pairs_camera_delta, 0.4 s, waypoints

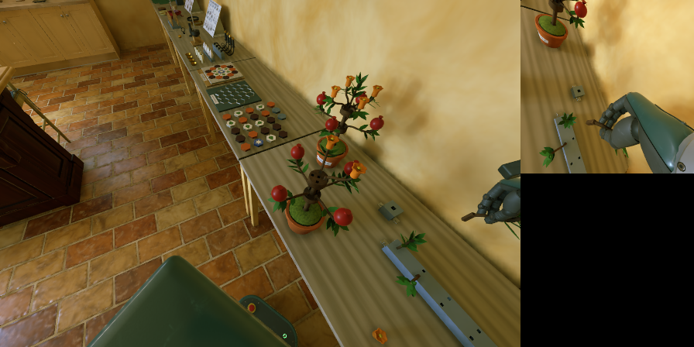R 533 98 439, 3 76 65, 49 -58 65, 3, tips 14 37 124, 24 55 125, 6 55 125, -11 43 56, -22 42 51. Base. Camera 1597, 0 -61 -79

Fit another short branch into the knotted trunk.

position x=-19 y=-80 z=-2 rotation rx=+0.1 ry=-16.9 rz=-22.3 grip=-2 thumb thumb_x=+2 thumb_y=+14 thumb_z=-6 index index_x=-2 index_y=-7 index_z=-3 middle middle_x=+0 middle_y=-7 middle_z=-3 ring ring_x=+0 ring_y=+0 ring_z=+0 little little_x=+1 little_y=-1 little_z=+1 | base forward=+0 left=+0 turn_left=+0.0
